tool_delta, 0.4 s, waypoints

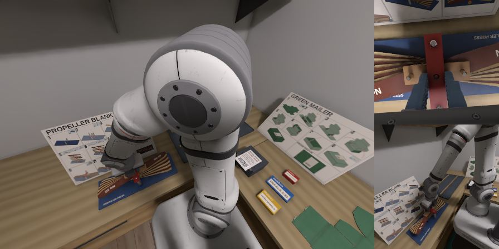R -245 560 255, -11 97 21, 89 0 45, 23. Base. Camera 660, 0 71 70, 100 0 0

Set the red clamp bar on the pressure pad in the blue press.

R498501506500500500477 B500500500
